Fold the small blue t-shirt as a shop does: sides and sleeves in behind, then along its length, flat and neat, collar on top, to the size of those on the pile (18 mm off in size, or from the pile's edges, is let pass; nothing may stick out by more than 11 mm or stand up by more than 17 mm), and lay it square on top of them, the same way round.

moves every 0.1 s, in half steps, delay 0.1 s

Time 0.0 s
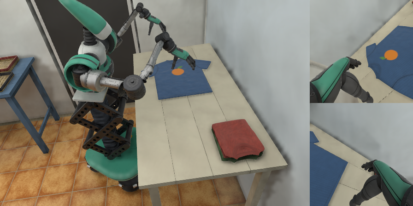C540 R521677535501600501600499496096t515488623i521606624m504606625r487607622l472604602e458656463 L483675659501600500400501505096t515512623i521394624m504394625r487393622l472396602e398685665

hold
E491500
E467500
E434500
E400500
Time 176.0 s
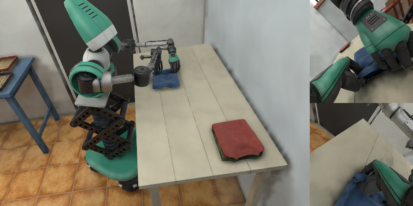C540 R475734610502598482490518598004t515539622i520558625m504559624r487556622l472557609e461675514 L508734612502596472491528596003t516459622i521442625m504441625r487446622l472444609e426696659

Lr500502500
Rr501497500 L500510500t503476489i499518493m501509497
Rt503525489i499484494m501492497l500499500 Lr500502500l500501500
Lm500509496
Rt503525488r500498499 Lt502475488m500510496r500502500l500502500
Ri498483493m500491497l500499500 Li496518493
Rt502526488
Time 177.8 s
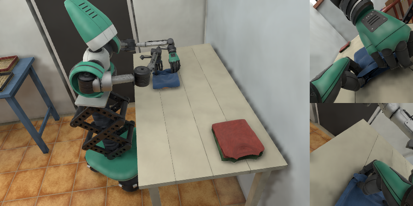C540 R475734610502598482490518598004t516538623i523557625m504557625r487553623l472553609e462675514 L508733612502596473491527596001t516459623i521443626m503444625r488450622l472449609e426695659

R499478498506502500500 L500480500509500501500t503474487
R499476498506500500500 L499476498509500501500i498520492
R499476498506500500500 L499476498509500501500
R499476498507500502500 L499476498508500500500t503474487r500501500
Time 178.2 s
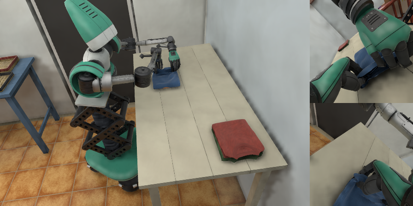C540 R476729609502599486491514599004t516538623i523557625m504557625r487553623l472553609e463674511 L508729612501598479491521597000t515459623i519443626m503445625r488451621l472449609e427694660

R499478496507500502500 L501478496508500500500
R500480494507500502500 L500478494509500501500t504473487m501508496
R500480494506500500500 L500478492507500502500
R500480492506500500500 L501480491506500500500
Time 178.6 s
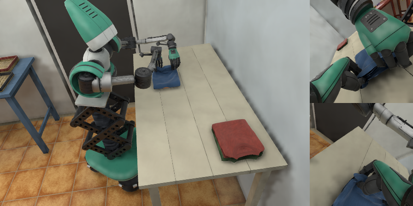C540 R476724609501600492491508599004t516538623i523557626m504557625r487553623l472552609e464674507 L508724611501599486491514599000t515459623i518443626m503446625r488451621l472449609e429691660

R500484492504500501500 L501484491506500500500l501501500
R500488494504500501500m500491496 L500488494506500500500i502521491
L499494498
hold
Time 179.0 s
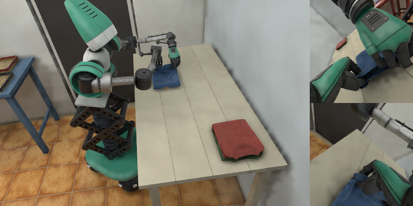C540 R476721608501600495491505599004t516538623i523557626m504557625r487553623l472552609e464673504 L508722610500599489491511599000t514459623i516443626m503446625r488451621l473450609e430690660

L500498500
hold
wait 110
R499492498 L499494498
R500484494 L500486494
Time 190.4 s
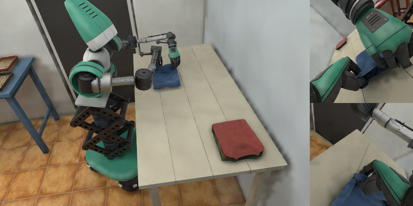C540 R476722608501600495491505599004t516538623i523557626m504557625r487553623l472552609e464674504 L508721610500599489491511599000t514459623i516443626m503446625r488451621l473450609e430690660

R501474489 L501474489
R502466485 L502466485
R500460481e507466483 L503460482
R502460479e507456477 L502460480
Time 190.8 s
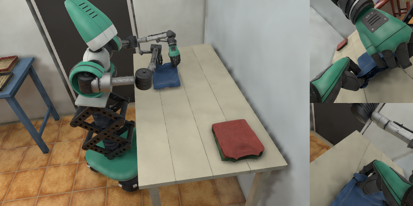C540 R476716605501600495491505599004t516538623i523557626m504557625r487553623l472552609e465670501 L508716607501599489491511599000t514459623i516443626m503446625r488451621l473450609e432689659

R501462477e506462479 L502462479
R501464477e504478474 L501464477
R500464475e503484476 L502464474500498500500
R502466472501502502500e502486474 L502466474
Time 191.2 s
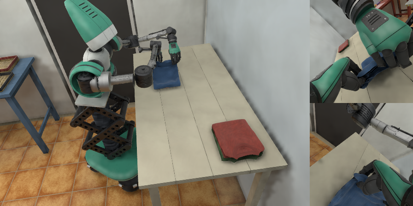C540 R476709601501600495490505599004t516538623i523557626m504557625r487553623l472552609e466664497 L508709604501599489491511599000t514459623i516443626m503446625r488451621l473450609e435688658

R502466472 L502466474500498500500
R502470472498502501500 L502470472500498500500
R504470472498502501500 L504470472
R503470470 L504470472500498500500
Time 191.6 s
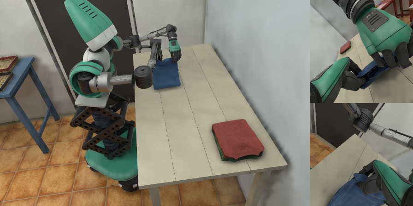C540 R477702595500600495492505600004t516538623i523557626m504557625r487553623l472552609e467662491 L509702598500599490489510599000t514459623i516443626m503446625r488451621l473450609e438688656

R503474468500502500500 L503474470500496500500
R501476470500502500500 L502476472
R502482479 L502482479
R500490485 L500488485
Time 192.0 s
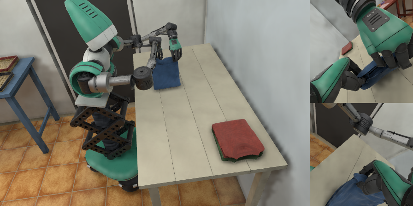C540 R478697589500600495493505600004t516538623i523557626m504557625r487553623l472552609e467660486 L510697592501599490487510599000t514459623i516443626m503446625r488451621l473450609e442687654

R500496494 L500496494
hold
hold
R498498501500502500500
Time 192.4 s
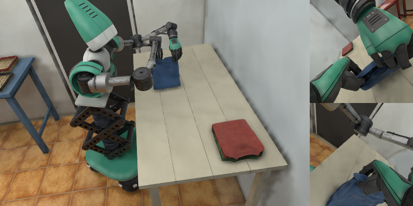C540 R478696587500600495493505600004t516538623i523557626m504557625r487553623l472552609e466659484 L510695590501599490487510599000t514459623i516443626m503446625r488451621l473450609e443687653

hold
R499500498
hold
hold
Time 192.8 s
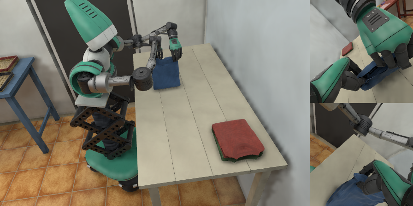C540 R478696587500600495494505600004t516538623i523557626m504557625r487553623l472552609e466659484 L510695590501599490487510599000t514459623i516443626m503446625r488451621l473450609e443687653

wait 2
R500496494 L500496494
R502492485502500499500 L502492485500498500500
R502484474504502499500 L502486474
R503480468504504501500 L504480467500498500500
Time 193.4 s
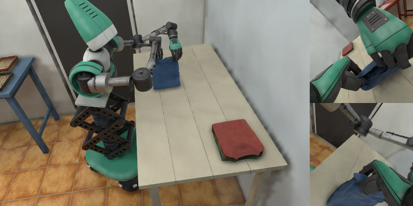C540 R478694584501600497494503600004t516538623i523557626m504557625r487553623l472552609e466659481 L510694587501599489487511599000t514459623i516443626m503446625r488451621l473450609e445687651

R504476465504504501500 L504476465500496500500
R504474465504502501500e493490464 L504472465
R505470469504502501500 L503470470499496498500
R504468472504502501500 L504468474
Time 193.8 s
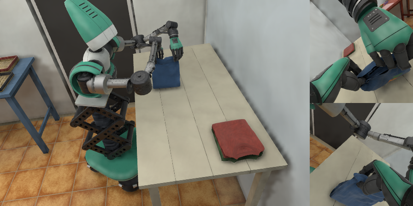C540 R479690578500600500496500600004t516538623i523557626m504557625r487553623l472552609e465659475 L511690581501599490485510598000t514459623i516443626m503446625r488451621l473450609e448686649

R503466476504504501500 L505466477500496500500
R504464478504504501500 L505464477
R504462480504502501500 L504462480500498500500e519478488
R504460480504502501500 L503460482500498500500
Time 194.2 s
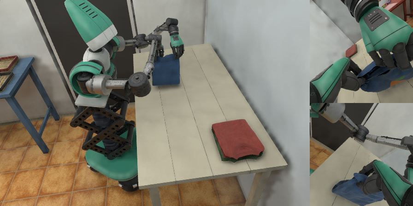C540 R480682573500600504499496600004t516539623i523557626m504557625r487553623l472552609e463657468 L512682576501599489482511598000t514459623i516443626m503446625r488451621l473450609e454682644

R503458484504502501500 L503458484500496500500
R502460487504502501500 L504458486
R501468491 L503468491499498498500
R501476496502502499500 L501478496
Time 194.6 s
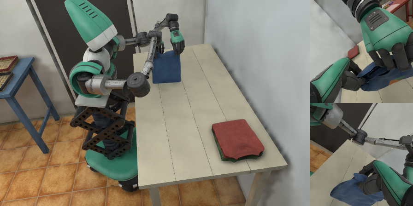C540 R481674570500600507500493600004t516539623i523557626m504557625r487553623l472552609e463655466 L513674573501599489481511598000t514459623i516443626m503446625r488451621l473450609e456679642

L500488500
R500496500
hold
hold
hold
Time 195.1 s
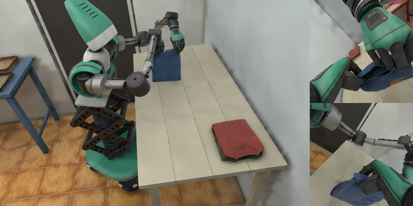C540 R481672570500600507501493600004t516539623i523557626m504557625r487553623l472552609e462654466 L513672573502599489480511597000t514459623i516443626m503446625r488451621l473450609e457677641

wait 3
R497498499 L500498500
R497496499 L500496500
Re504502499 Le508504498
Re507508502 L497496499e514512498
R500500500e512518505 Le520520496
